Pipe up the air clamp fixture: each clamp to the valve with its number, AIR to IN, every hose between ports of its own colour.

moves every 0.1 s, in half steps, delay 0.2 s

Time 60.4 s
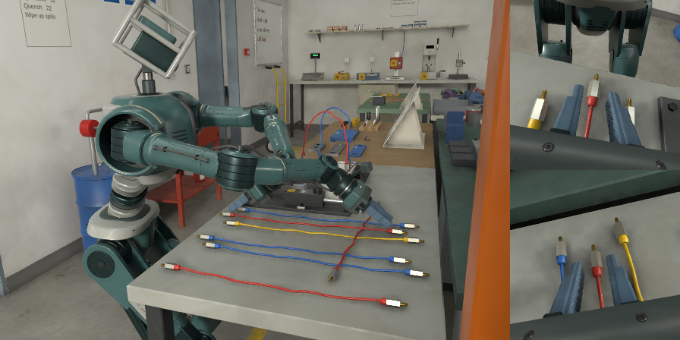C514 R583607514574562473466500406028e486557480 L477606554426561529536500593028e505547608

R500508500500500500472 L500508500500502500472
hold
hold
hold
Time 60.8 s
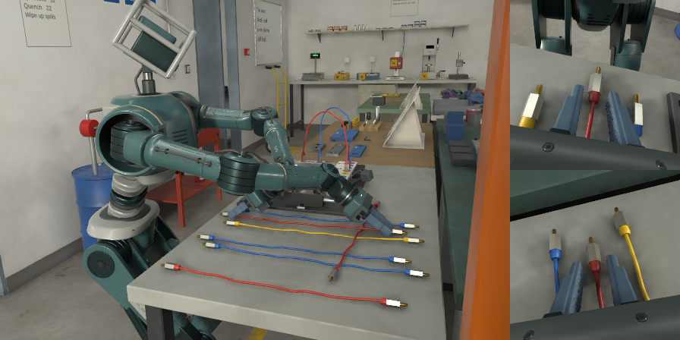C514 R583611514574562473465500406025e486559482 L477610555426561529537500593027e505550608

hold
hold
hold
hold
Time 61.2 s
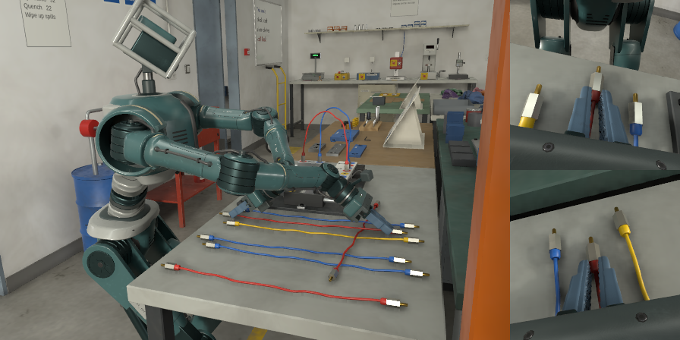C514 R583611514574562473465500406010e486559482 L477610555427561529537500593010e505550608

R499482502502500501500 L501484498501498498500
R496462505506504502500 L506464499500496493500
R492432514520516507500 L510442503503488477500e506430522
R488414526533526516500e513454513 L515426507506480462500e500392536
R486406535543532520500e516450522 L518418509508474450500
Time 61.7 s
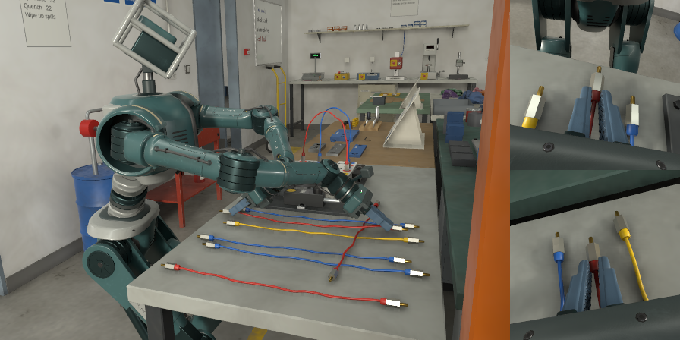C514 R583607514573563473464502407010e486558481 L478606554428563528536499593011e506547609

R486414542547536521500 L521422511509472446500
R484430553549538522500 L527432521509472446500
R483444568549538522500 L533444530509472446500e466392534
R481468584547536521500 L540460543509472446500e460402535
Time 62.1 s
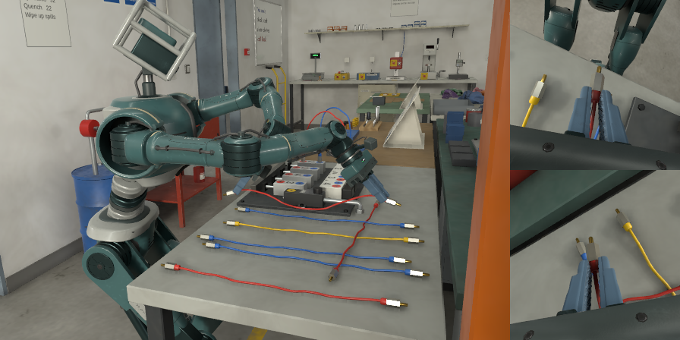C514 R580589521558578479443521421010e489549485 L481591557449583521516485598011e503524616

R481484597547536521500 L548474552510472444500
R480496605549538522500 L554486564511472446500
R479496610547538521500 L558490569510472444500
R479498613547536521500 L558492572510472444500e448438526
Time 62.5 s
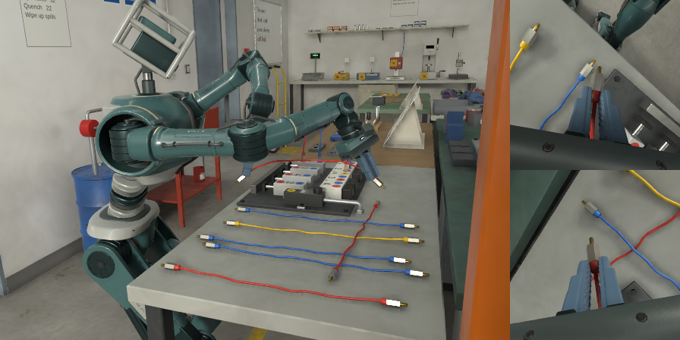C514 R576581538541591495420533450011e493544498 L489582565482596519488478597011e495503625

R479498613549536522500 L560492573510472444500e443442515
R481496611549536522500 L558492575510472444500e446450504
R481496614547536521500 L557494574509472446500e452458494
R481494614548538519500 L552506570509474449500e469474481
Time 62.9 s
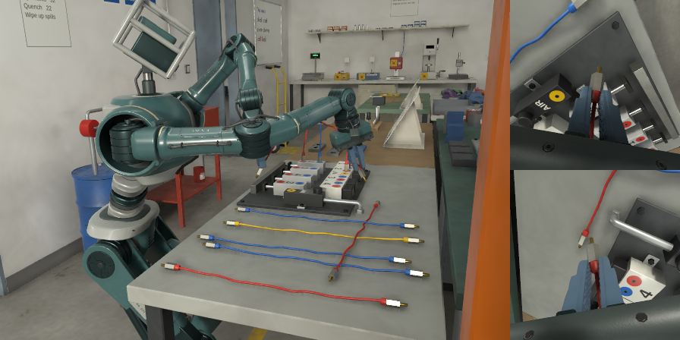C514 R572580562527594519406530486011e496545511 L502580580517595526460483590011e484490630

R481498611548538519500 L545522562507476455500e497498480
R485510605545534520500 L528534536505484471500e516514479
R489524590539530518500 L510538513
R493534555524518511500 L502524501
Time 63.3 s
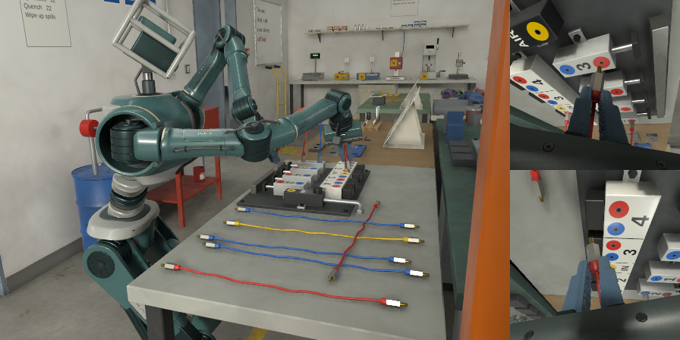C514 R567579586522587545403514521011e496550519 L513581595545581537440498580011e478485628

R497536520510506503500 L498508499
R500524503
R501510498
hold
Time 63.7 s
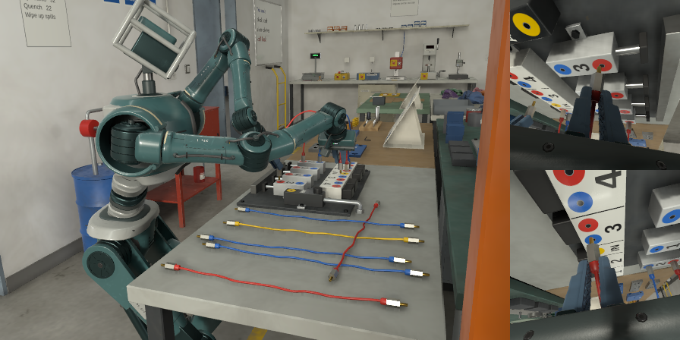C514 R566585599522579557407500536011e495557523 L515586597548579539437500578011e481487625

hold
hold
R500504500495502504500
R501508498492502504500
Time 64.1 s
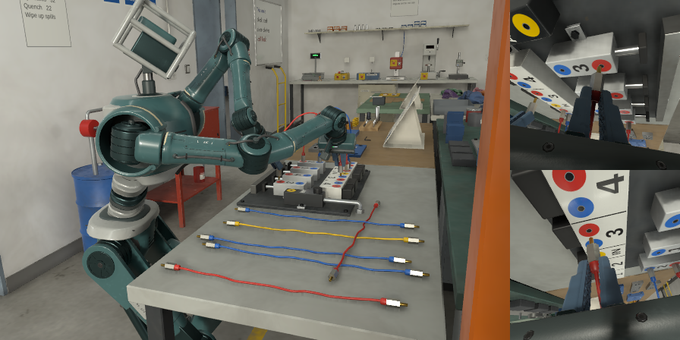C514 R566587599522579558407500536011e495558523 L514586597548579539437500578011e481487625

R501510498493500502500
R501510498
R500508500
R500510500
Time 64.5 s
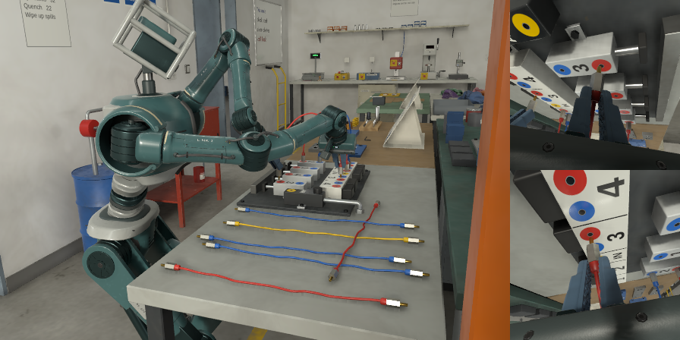C514 R566588599521581554407500537011e495556525 L514586597548579539437500578011e481487625

R500514500
R500522500
R500526500
R500532500
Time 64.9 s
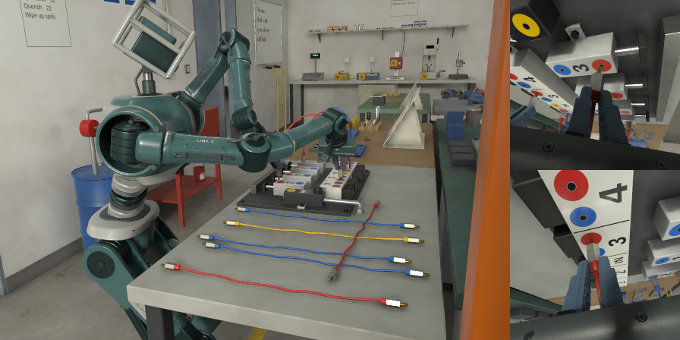C514 R566590599521581554407500536011e495557525 L514586597548579539437500578011e481487625

R500536500
R498544499
R500550497
R500554497
